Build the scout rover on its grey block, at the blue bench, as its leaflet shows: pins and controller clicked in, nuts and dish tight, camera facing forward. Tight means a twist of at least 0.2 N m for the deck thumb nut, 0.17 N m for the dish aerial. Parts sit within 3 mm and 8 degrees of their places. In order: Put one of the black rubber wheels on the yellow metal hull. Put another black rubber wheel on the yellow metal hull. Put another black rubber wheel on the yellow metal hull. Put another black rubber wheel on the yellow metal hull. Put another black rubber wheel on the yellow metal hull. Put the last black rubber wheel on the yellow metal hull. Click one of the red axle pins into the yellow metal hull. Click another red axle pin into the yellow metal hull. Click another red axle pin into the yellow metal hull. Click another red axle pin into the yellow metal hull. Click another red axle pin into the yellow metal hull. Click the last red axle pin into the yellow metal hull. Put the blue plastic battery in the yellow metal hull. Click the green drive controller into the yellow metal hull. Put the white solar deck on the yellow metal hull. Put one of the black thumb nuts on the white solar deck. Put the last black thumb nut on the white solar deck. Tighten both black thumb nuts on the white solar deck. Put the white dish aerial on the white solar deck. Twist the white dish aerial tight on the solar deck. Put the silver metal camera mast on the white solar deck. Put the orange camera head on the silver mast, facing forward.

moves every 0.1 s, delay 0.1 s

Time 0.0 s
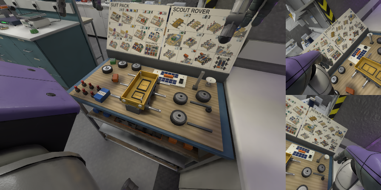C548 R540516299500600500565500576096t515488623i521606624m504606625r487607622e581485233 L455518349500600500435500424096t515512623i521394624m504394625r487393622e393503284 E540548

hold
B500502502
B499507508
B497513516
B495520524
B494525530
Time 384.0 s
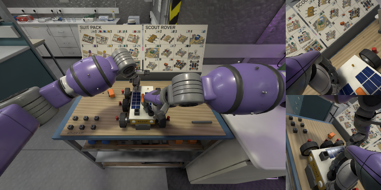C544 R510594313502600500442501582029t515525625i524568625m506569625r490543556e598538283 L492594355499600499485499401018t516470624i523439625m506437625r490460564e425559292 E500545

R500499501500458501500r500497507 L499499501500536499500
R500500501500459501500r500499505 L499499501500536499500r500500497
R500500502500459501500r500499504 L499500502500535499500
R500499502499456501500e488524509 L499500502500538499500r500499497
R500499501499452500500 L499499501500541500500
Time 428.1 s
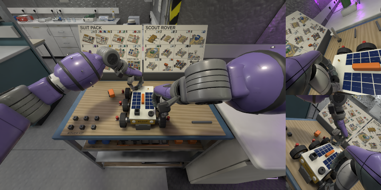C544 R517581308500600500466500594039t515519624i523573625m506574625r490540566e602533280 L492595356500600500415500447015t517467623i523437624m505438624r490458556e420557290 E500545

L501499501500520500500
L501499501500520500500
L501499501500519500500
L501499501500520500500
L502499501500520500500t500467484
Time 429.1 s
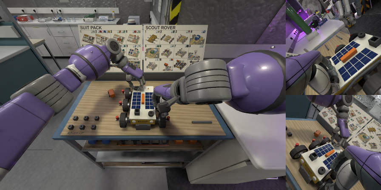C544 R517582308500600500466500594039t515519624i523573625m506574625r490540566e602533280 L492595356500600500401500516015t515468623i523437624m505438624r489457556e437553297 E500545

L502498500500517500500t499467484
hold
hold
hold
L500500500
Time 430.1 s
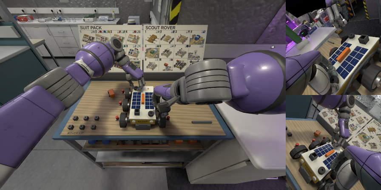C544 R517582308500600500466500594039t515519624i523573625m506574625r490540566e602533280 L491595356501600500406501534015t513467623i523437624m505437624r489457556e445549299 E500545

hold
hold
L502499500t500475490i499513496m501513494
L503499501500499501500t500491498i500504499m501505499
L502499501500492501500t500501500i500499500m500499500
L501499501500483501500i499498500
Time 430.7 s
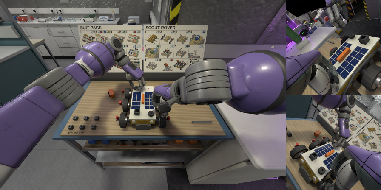C544 R517582308500600500466500594039t515519624i523573625m506574625r490540566e602533280 L492595356500600500406500533017t513469623i524438624m505437625r489457556e445549299 E500545

L501500501500469500500t499500499i499498500m499498500
L501500500500456500500t500501499i499498500m499497500
L500499499500451499500t500502499i500496500m500496500
L500499498500450499500t501503500m500498500e463507484
L501500499500449499500i500498500
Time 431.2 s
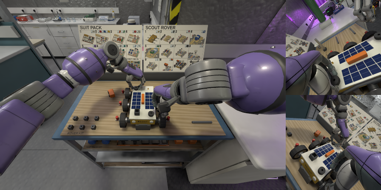C544 R517582308500600500466500594039t515519624i523573625m506574625r490540566e602533280 L492595356499600500403499474024t512472623i523433625m504433625r489457556e427557293 E500545

L501501499500450499500t501503501m500499500r500501503
L501501500500449500500t501502501m501499500r500501505
L500500500500448500500t502502501m501498500r500501505
L500499501500462500500i501499501r501501505
L500499501500482500500m501499501r501501505
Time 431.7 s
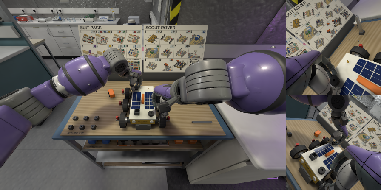C544 R517581308500600500466500594039t515519624i523573625m506574625r490540566e602533280 L492595356500600499463499407030t514476624i523431625m505431625r489458560e422559290 E500545

Lr500501504
Lr500501503
Li500502500m500501500
Lt500494501i500507500m500507500
L500500500500501500500t500489501i500506500m500511500
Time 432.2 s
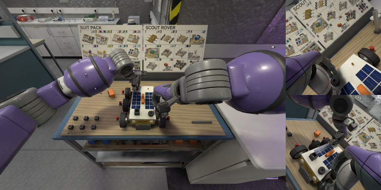C544 R517581308500600500466500594039t515519624i523573625m506574625r490540566e602533280 L492595356500600500478500402031t515476624i524431626m506430626r490460566e424559291 E500545

L500500500500505500500t500490500i500506500m500506500
L500500500500510500500t500498499i500504499m500503499
L500501500500514500500t502482494i498510497m500508496r500500498
L500501500500517500500t503469487i497517494m499515493r500500497
L500500500500519500500t502471488i498515495m499513494
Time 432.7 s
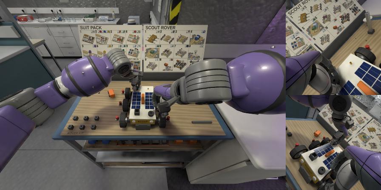C544 R517581308500600500466500594039t515519624i523573625m506574625r490540566e602533280 L492595356500600500466500406018t516471625i524437626m506438625r490460566e422559291 E500545

L500500500500520499500t501471488i498516495m500513494r500500497
L500500500500520499500i497516494r500500497
L501499500500520500500m500513494e497494500
L501500500500520500500i497515494r500500497
L501500500500520500500
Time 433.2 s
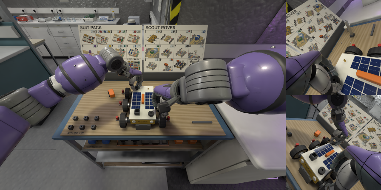C544 R517582308500600500466500594039t515519624i523573625m506574625r490540566e602533280 L492595356500600500435500424016t517469624i524438625m506439625r490460561e420558290 E500545

L501500499500520500500t499469487i497517494m500513494r500499497
L501499499500520500500t499466484i497518493m500515493
L501499499500520500500t499465483i497519492m500516492r500499498
L501500499500520500500m501515492r500499499
L501499500500520500500t498466484r500499499
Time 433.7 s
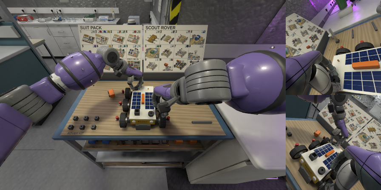C544 R517582308500600500466500594039t515519624i523573625m506574625r490540566e602533280 L492595356500600500412500452014t518468624i524438625m504440625r490459557e422557291 E500545

L501499500500520500500
L501499499500520500500t496468485i496517493m500514493r500499499
L501499498500521500500t495469486i496516494m500513494
L501499498500517500500t494470487
L501499498499512500500
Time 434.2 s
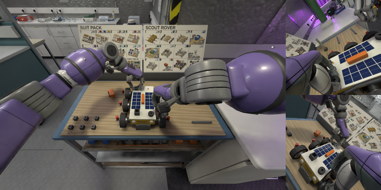C544 R517582308500600500466500594039t515519624i523573625m506574625r490540566e602533280 L492595356500600500401500485014t519468624i525438625m505440625r490457556e429556294 E500545

L501499498499508501500t493471487m500512494
L501499498500508501500t492472488i497516494
L501499498500508500500
L500500499500498500500
hold
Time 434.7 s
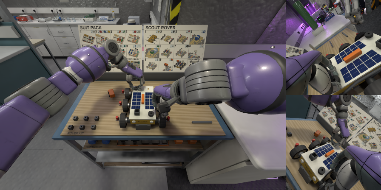C544 R517582308500600500466500594039t515519624i523573625m506574625r490540566e602533280 L492595356501600500400501501015t519468624i524438625m505440625r490457556e433554296 E500545

Lt491472488m501511495
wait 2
Lt495483494i498510497m500507497
Lt499497499i500502499m500501499
L500499500t500501500i500499500m500499500
L500498500t499501500i500499500m500499500
L500495499t499502500i500498500m500498500
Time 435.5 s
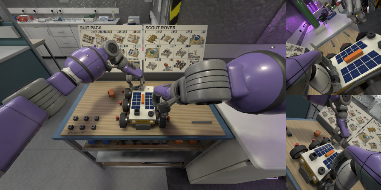C544 R517582308500600500466500594039t515519624i523573625m506574625r490540566e602533280 L492595356500600500400500496017t520470624i525436625m505439625r490457556e432555295 E500545

L500492499t499502500i500498500m500497500
L498486498t498507500i499493500m500493500r500501503
L495482497t497510500i499491500m501488500r500501505
L489480494t497508500i499493500m501491500r500501506
L484480490t498504500r500501506
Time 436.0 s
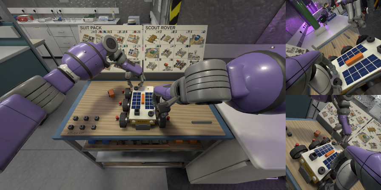C544 R517582309500600500466500594039t515519624i523573625m506574625r490540566e602533280 L491589355500600500400500497032t518477624i524429626m505430625r490458558e430553296 E500545

L484483489m501500500r500501505
L487487492t499500500r500501504
L493493496
hold
hold
